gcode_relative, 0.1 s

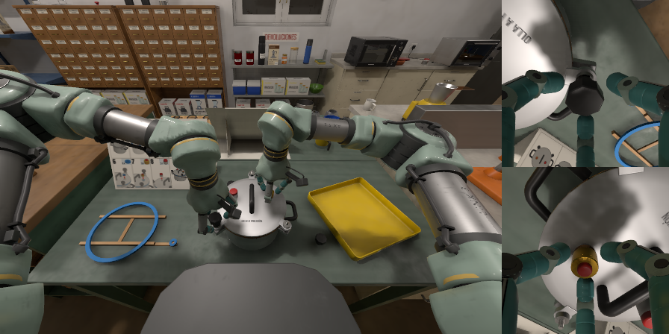R 446 -61 162, 0 1 -100, -24 97 0, 34, tips 0 -24 147, 22 12 147, -22 13 147. L 351 98 168, 0 0 -100, -98 20 0, 46, tips 0 31 146, 27 -15 146, -27 -15 146. Base. Head 0 42. Camera 110 0 577, 74 0 -68, 0 -100 0

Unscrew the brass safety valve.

T1 G91 G1 X0.0 Y0.0 Z0.0 A0.0 B0.0 C1.0 S24.3
T1 M100 (thumb) 0.0 1.0 0.0
T1 M100 (index) -1.0 -1.0 0.0
T2 G91 G1 X0.0 Y0.0 Z0.0 A0.0 B0.0 C0.5 S35.5
T2 M100 (thumb) 0.0 -3.0 0.0
T2 M100 (index) -3.0 2.0 0.0
T2 M100 (middle) 3.0 2.0 0.0
